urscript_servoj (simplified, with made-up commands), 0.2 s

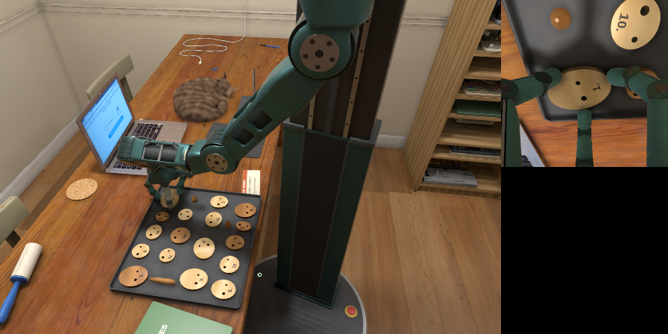R joints 82 30 56 -36 -103 -66, 78 -430 26, 0 0 -100, 95 -32 0, 59, tips 0 -38 152, 33 19 153, -33 19 152. Torso joints 707. Base. Camera 655 137 827, -67 -33 -67, -42 91 -2
servoj([1.4276, 0.5178, 0.9726, -0.6326, -1.8012, -1.1505])
rq_move(153)
set_thumb([0.000, -0.038, 0.152])
set_index([0.033, 0.019, 0.153])
set_middle([-0.033, 0.019, 0.152])
set_torso([0.707])
set_base([0.000, 0.000, 0.0000])

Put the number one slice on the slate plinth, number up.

servoj([1.4283, 0.5187, 0.9693, -0.6303, -1.7978, -1.1498])
rq_move(162)
set_thumb([0.000, -0.034, 0.152])
set_index([0.029, 0.016, 0.153])
set_middle([-0.029, 0.017, 0.152])
set_base([0.000, 0.000, -0.0006])
